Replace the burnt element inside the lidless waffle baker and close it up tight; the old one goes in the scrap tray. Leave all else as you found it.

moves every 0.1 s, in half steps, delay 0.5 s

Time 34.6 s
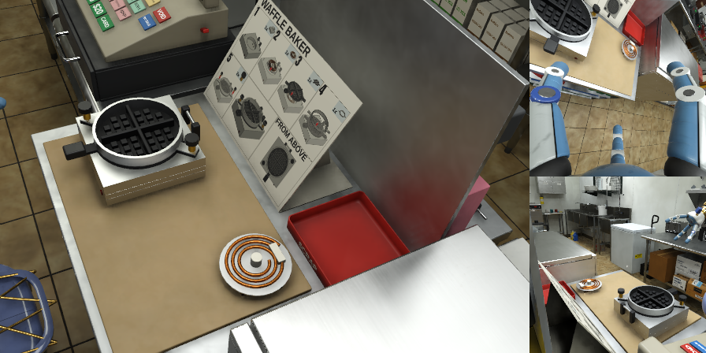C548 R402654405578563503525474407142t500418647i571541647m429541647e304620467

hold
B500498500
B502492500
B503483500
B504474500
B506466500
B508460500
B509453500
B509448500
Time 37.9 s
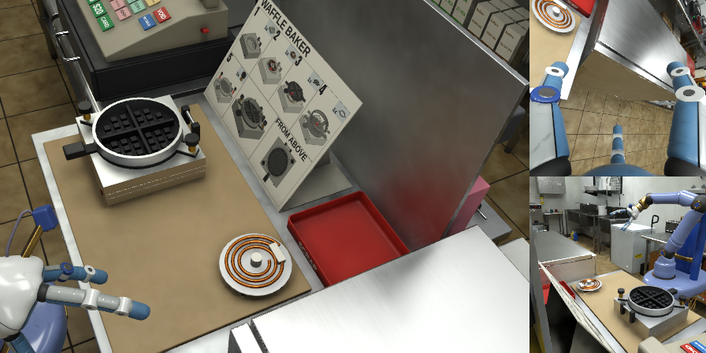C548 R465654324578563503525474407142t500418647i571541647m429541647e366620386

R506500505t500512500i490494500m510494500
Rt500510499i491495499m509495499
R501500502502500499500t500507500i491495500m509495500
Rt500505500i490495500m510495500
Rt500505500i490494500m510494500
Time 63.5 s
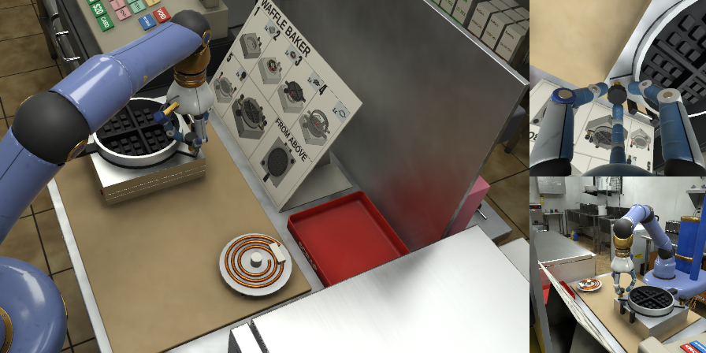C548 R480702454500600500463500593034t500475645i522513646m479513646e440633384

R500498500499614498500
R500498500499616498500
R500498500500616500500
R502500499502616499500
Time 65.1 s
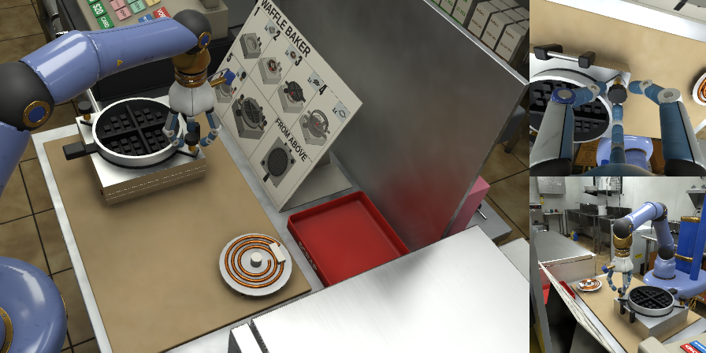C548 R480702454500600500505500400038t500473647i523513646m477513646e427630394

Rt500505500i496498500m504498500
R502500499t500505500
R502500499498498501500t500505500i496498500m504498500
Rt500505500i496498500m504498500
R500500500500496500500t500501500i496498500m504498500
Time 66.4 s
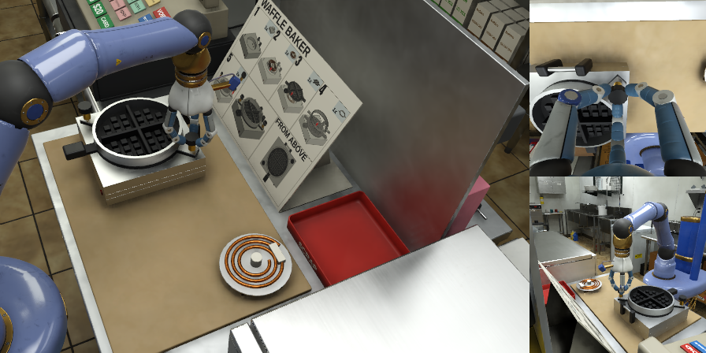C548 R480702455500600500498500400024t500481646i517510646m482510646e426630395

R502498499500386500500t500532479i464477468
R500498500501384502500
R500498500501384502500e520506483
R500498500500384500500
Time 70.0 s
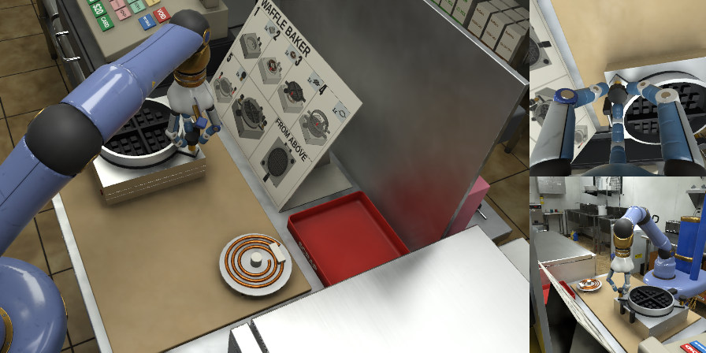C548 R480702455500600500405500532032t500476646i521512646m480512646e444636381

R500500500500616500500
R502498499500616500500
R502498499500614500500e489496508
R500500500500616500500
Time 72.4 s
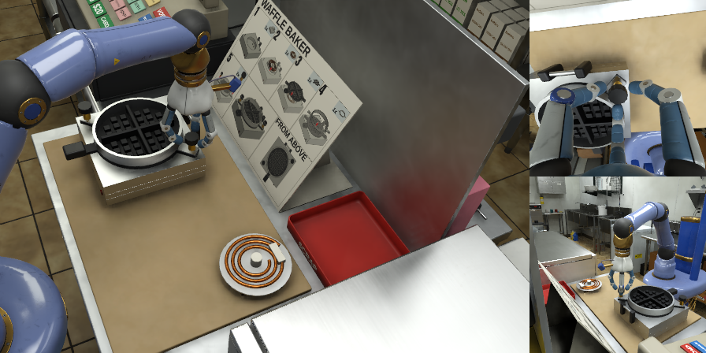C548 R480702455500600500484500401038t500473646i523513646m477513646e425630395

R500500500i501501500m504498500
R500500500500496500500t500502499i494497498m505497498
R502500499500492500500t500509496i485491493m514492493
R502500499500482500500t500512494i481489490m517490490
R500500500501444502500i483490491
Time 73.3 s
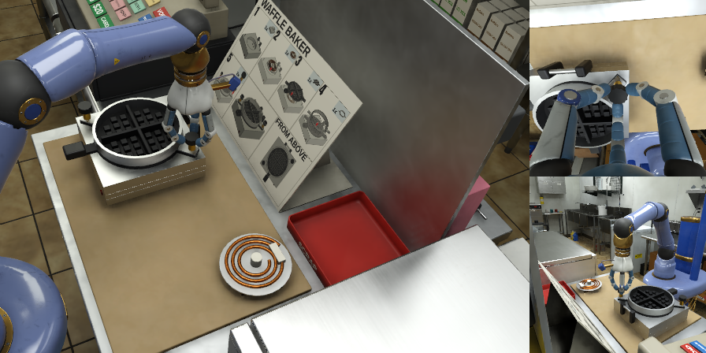C548 R480702455500600500489500401026t500480646i518511646m482510647e425630395

R500500500501384502500t500517492m523488486
R500500500501384502500
R500500500500384500500
R498500501500386500500e521504485
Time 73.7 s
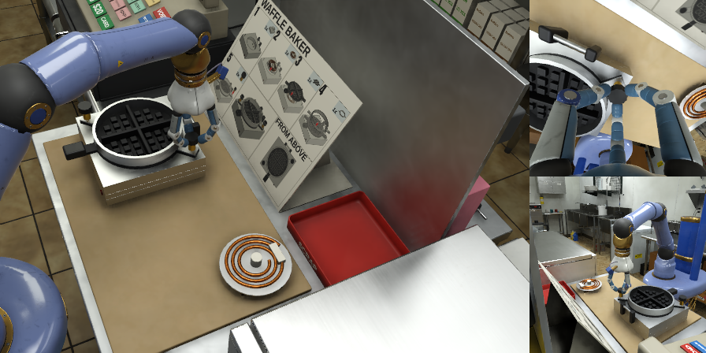C548 R480702455500600500547500412024t500480646i517510646m482510646e427630393

R500500500498386501500
R500500500498384501500
R500500500500384500500
R500500500501386502500
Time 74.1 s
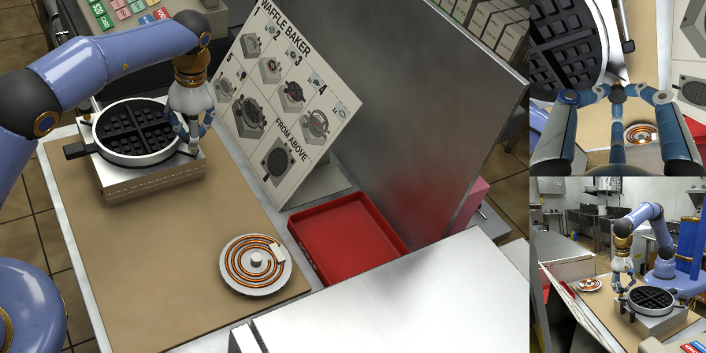C548 R480702455500600500598500478024t500480646i516510646m482509646e430630391

R500500500501384502500
R498500501500384500500
R498500501500386500500t500517491i480485487m524490486
R500500500498386501500
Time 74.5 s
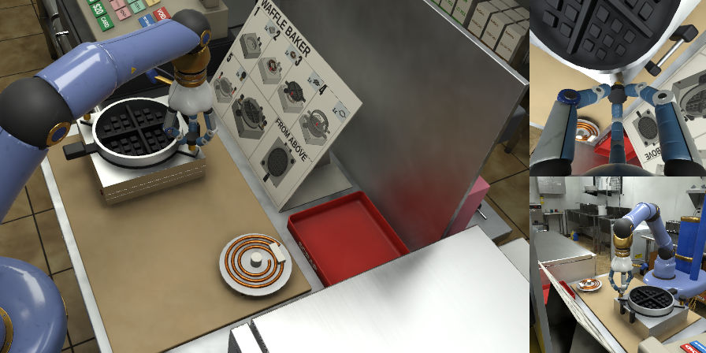C548 R480702455500600500580500561024t500480646i516510646m482509646e434631388

R500500500500386500500
R498500501500386500500e522512487
R498500501500384500500
R498498501500384500500
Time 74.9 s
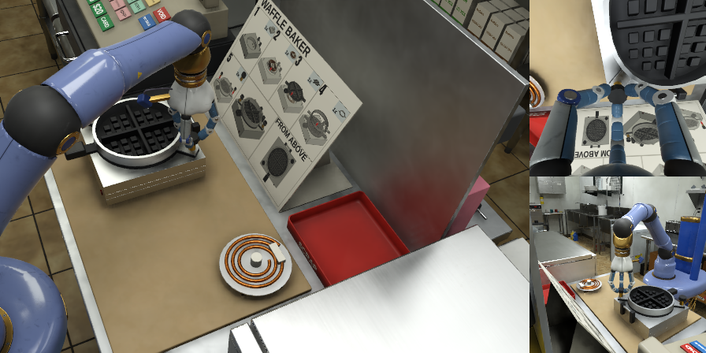C548 R480702455500600500505500600024t500480646i516510646m482509646e438632385

R498496501500384500500i479486487m522489487
R500494500500384500500
R500492500501392502500
R499494498500434500500i477487486m521488487
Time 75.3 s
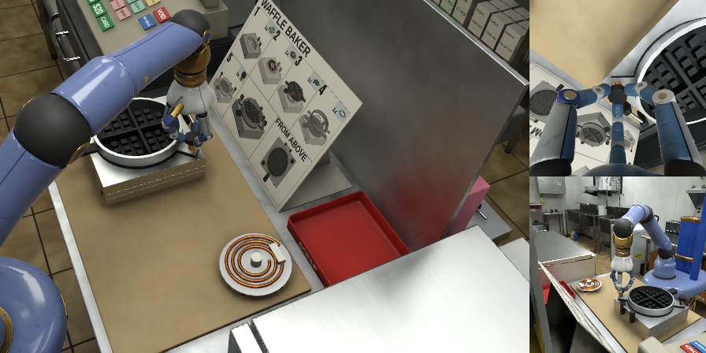C548 R480702454500600500428500569024t500480646i517509646m483510646e442634383

R499498498500476500500
Rt500515493i480489489m518489490
Rt500511495i484491492m514492493
R500496500500508500500
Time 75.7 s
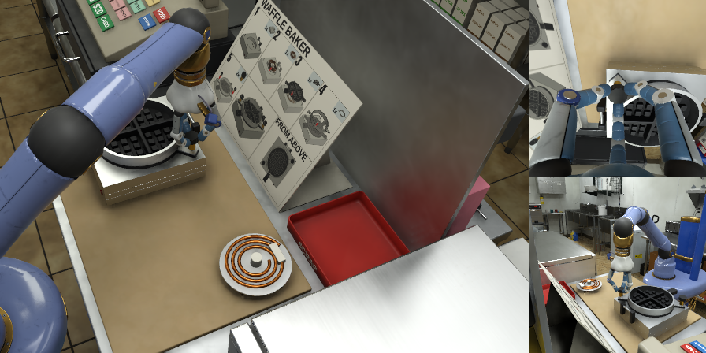C548 R480701455500600500401500489024t500480646i518509646m484510646e446637381

R500478500500534500500
R505466497500566500500t500512495m514491492
R523480484500592500500t500513494i483490490m515491491
R543508467500606500500t500515493i480489489m518489490e502498489
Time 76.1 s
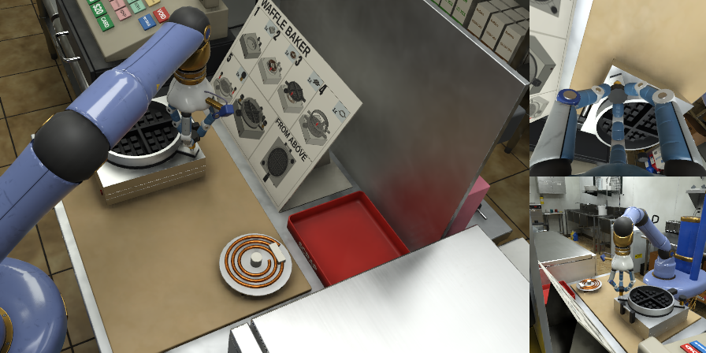C548 R480700454500600500408500460024t500480646i518509646m484510646e447638380

R554532459500614500500t500517492i478488487m520488488e508502484
R555546456500616500500t500518491i477487486m521488487e511502487
R551554459500614500500
R551556459499614498500
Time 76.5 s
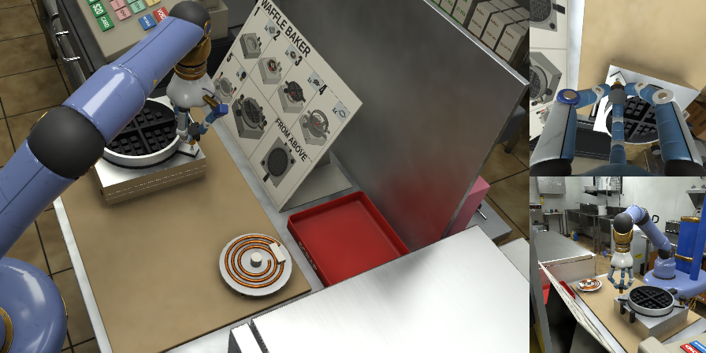C548 R480696454500600500401500485024t500480646i518509646m483510646e445636381

R549554462499616498500
R541552468500614500500
R528550478500606500500
R514544488499592498500
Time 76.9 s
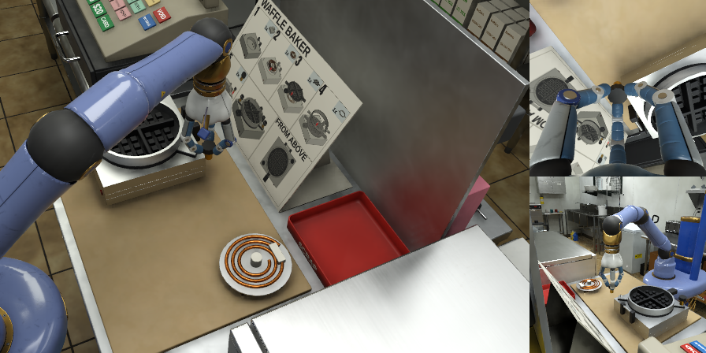C548 R490702446500600500422500563024t500480646i517509646m483510646e446636378

R505532497499556498500
R500522500
R500512500t500515493i480489489m518489490
Rt500512495i484491492m514491493
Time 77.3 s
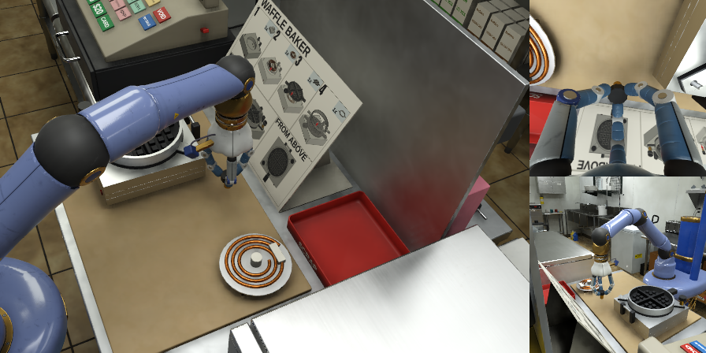C548 R501714438500600500497500600024t500480646i517509646m483510646e448638378

R500502500500500500500t500514494i482490490m516490491
Rt500516492i480488488m519489489
Rt500513494i484491491m515491492
Rt500504499i494497498m505497498
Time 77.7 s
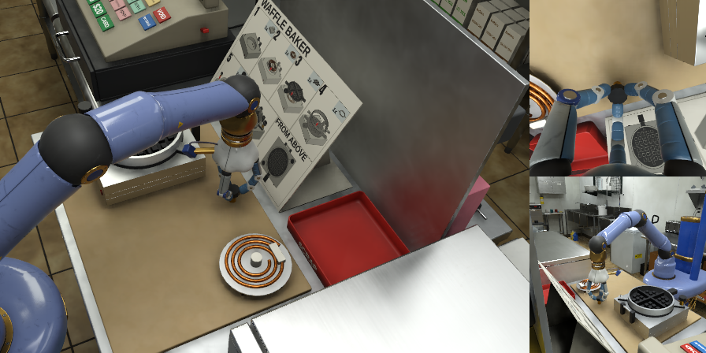C548 R503722437500600500540500592024t500480646i517509646m483510646e448639380

R500500500500500500500t500499500i501500500m499500500
Rt500499500i501501500m499501500
Rt500498500i502501500m499501500
Rt500498500i502501500m498501500
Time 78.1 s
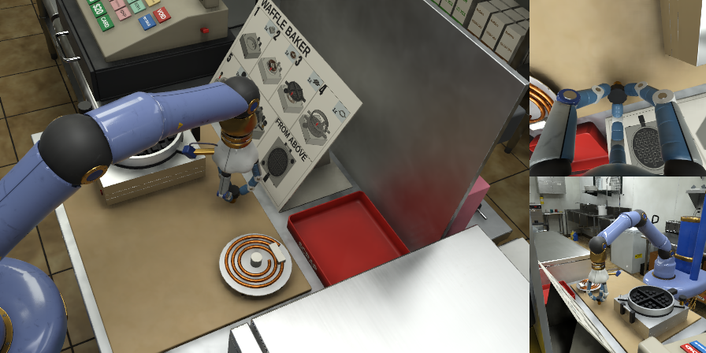C548 R503722437500600500541500591026t500479646i518510646m482510646e448639380

R498496501t500494500i505503500m494503500
R496474501503502498500t500488500i510506500m490506500
R488448504509512496500t500486500i513508500m487508500
R465426513525536487500
R442416522542558480500
R423418526550568484500t500498500
R414428531552568490500
R411448536550566499500
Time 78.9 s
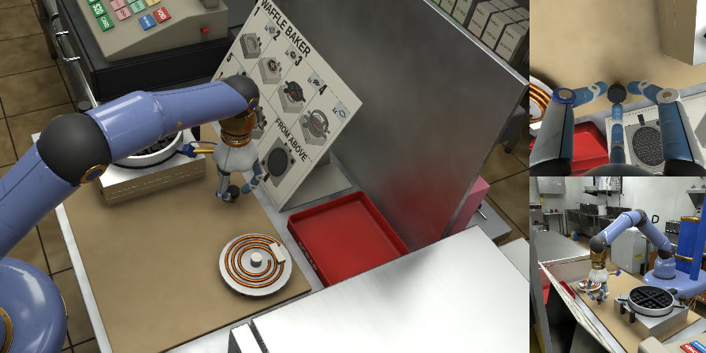C548 R503720437501600501541499591039t500472646i523513646m476513646e447638380

R405464538548564505500
R403474539544562513500
R402480542539558521500
R404486544532558528500
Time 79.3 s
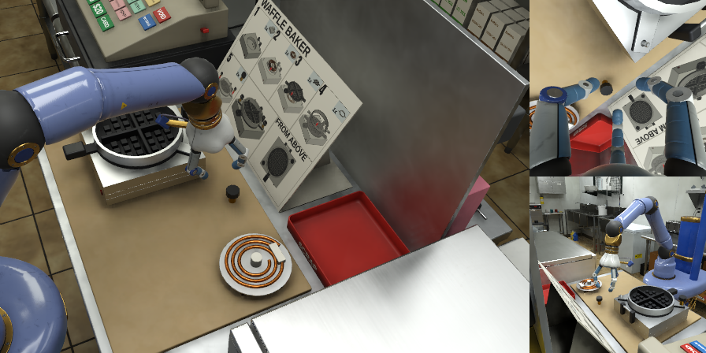C548 R492703442517596524570471566061t500462646i533519646m467519646e428621370

R404488544526558533500
R405490546515558538500
R403492547508560543500
R406496547498562546500
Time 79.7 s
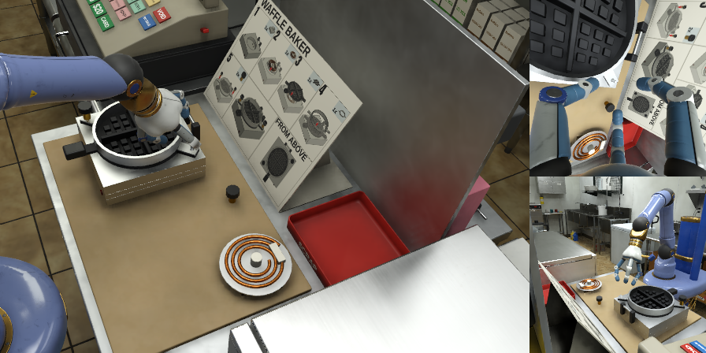C548 R472694451532584544590459512062t500461646i534519646m466519646e404612364

R408500546490564549500
R414502544482568547500
R426504540474568546500e556536590
R444510532467570543500
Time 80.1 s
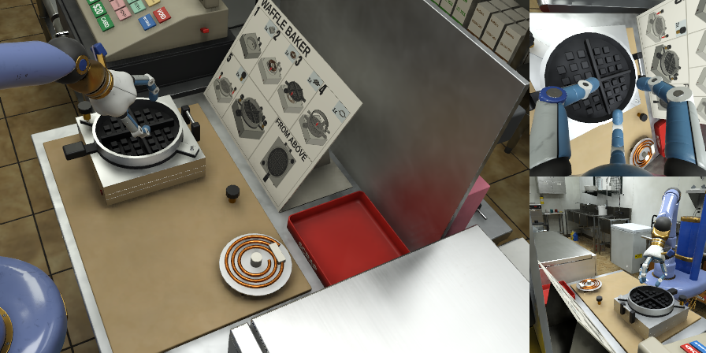C548 R451691460533583546592482466062t500461646i534519646m466519646e397611364

R465514523463566538500
R482510513475542523500
hold
hold
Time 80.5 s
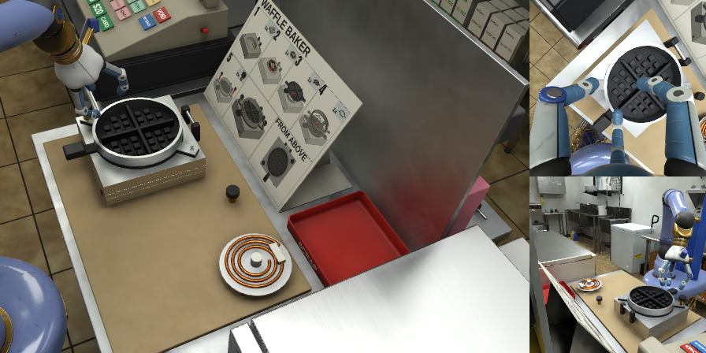C548 R430691470520594527567507426062t500461646i534519646m466519646e403614375

hold
hold
hold
R499516498501500502500t500505500i496498500m504498500
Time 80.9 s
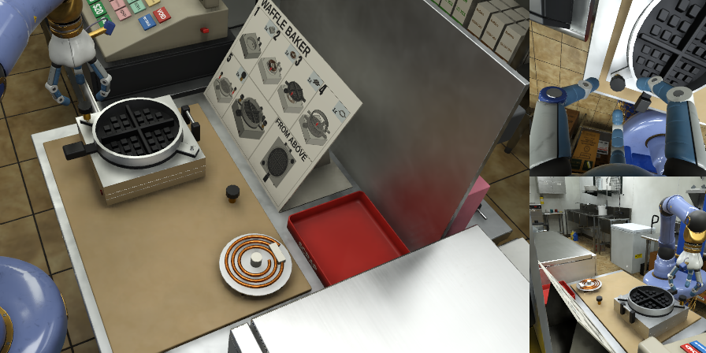C548 R421693474501600500527500404062t500461646i534519646m466519646e412623393

R500532500t500510500i491495500m509495500
R500536500t500505499i494497499m506497499
R500534500t500501500i500500501m501500500
R500526500t500503500i498499500m502499500
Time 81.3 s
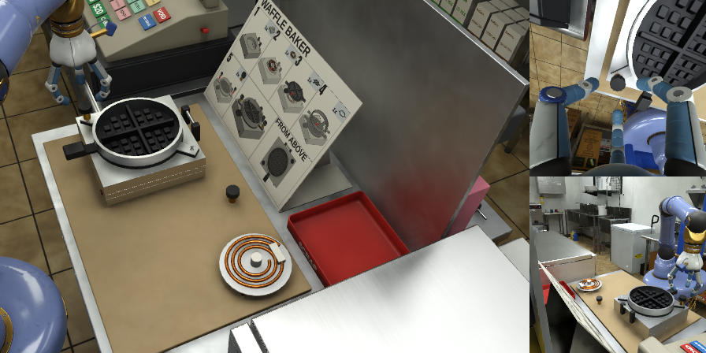C548 R421693474500600500527500404062t500461646i534519646m466519646e412624394

R500516500t500505500i495497499m505497499
R500506497t500512496i484491494m515491494
Rt500501501i498499501m502499501
R500500500t500504499i495497499m505497499
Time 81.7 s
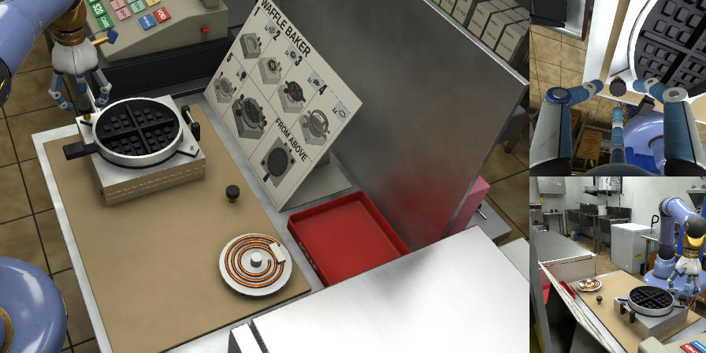C548 R421699474500600500527500404048t500469646i528516646m472516646e413624394

Rt500495502i506503503m494503503
Rt500500501i501500502m499500502
Rt500505502i499499502m501499502
Rt500509501
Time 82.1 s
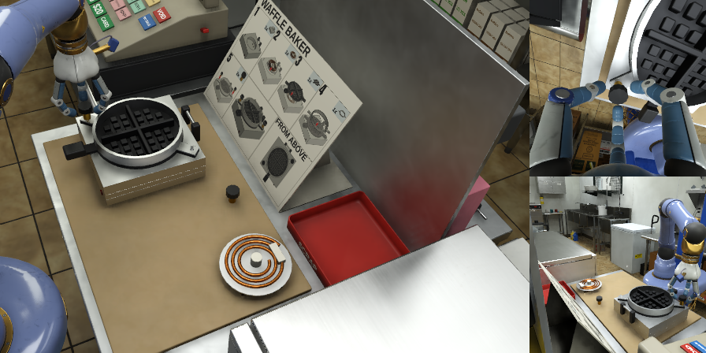C548 R421703474500600500527500404037t500473645i523513645m477513645e413624395

R500498500500498500500t500505500i495497500m505498500
Rt500504500i495497500m505497500
R500498500500498500500t500512494i485491492m514492493
R500498500500498500500t500523488i474485482m525485483
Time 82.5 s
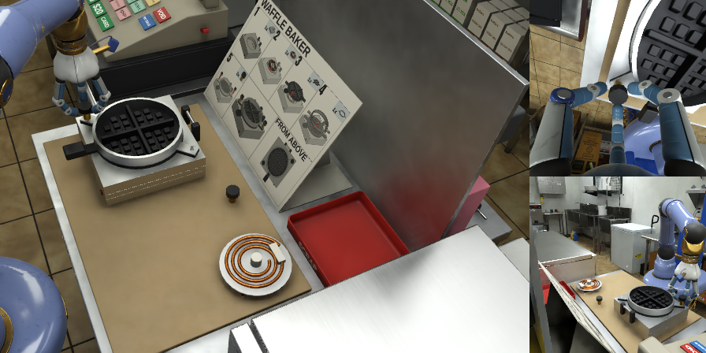C548 R421703474500600500527500404036t500473646i522513646m478513646e413624395

R500500500500494500500t500524486i472484480m527485481
R500498500500484500500t500516492i480488488m519489489
R499496498500464500500i481488489m518489489
R499496498500442500500i481488488m519489488
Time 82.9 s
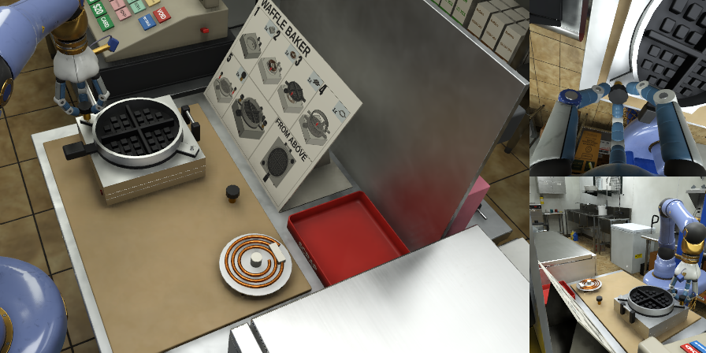C548 R421703474500600500528500404028t500479647i520511648m481511647e413624395

R499498498500418500500t500516492i480487488e519506496
R500498500500400500500t500519490i477486485m523487485
R502496499500392500500t500522488i474483482m526485482
R500496500500392500500t500525486i471482479m530483479
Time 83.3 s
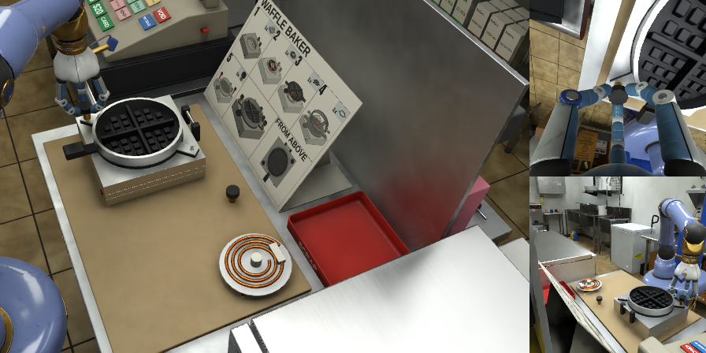C548 R421703474500600500533500406023t500481646i517511646m483510646e414625395

R500496500501392502500i471481478m530483478e528510498
R500496500501390502500
R500496500500390500500i471482479m530483479
R500496500500390500500
